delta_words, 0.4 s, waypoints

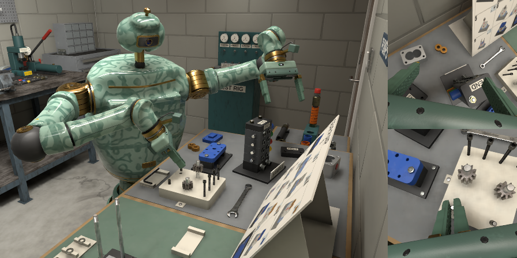R -42 441 864, 56 82 6, 11 0 -99, 7. L 289 262 961, 14 82 -56, -97 -1 -26, 110. Base. Camera 506, 0 35 93, 100 0 0

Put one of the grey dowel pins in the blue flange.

R right 42 up 34 away 76 tipaway 0 close 7 L right 1 ccw 1 B500500500
